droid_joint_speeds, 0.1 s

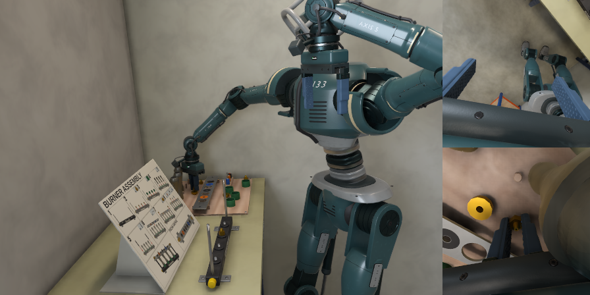R joints 57 82 -97 69 -78 51 -37, 324 -619 14, 1 0 -100, 35 -94 0, 16. L joints 146 71 -103 119 127 -115 54, 290 308 475, 1 0 -100, 0 -100 0, 110. Torso joints 478. Base. Camera 842 1045 615, -36 -90 -24, -92 39 -8

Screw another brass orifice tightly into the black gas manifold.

[0.15, 0.21, 0.09, 0.26, -0.16, 0.20, 0.12, 1.00, 0.01, 0.02, 0.00, 0.01, 0.00, -0.01, 0.00, 0.00, 0.001, 0.000, 0.000, 0.00]
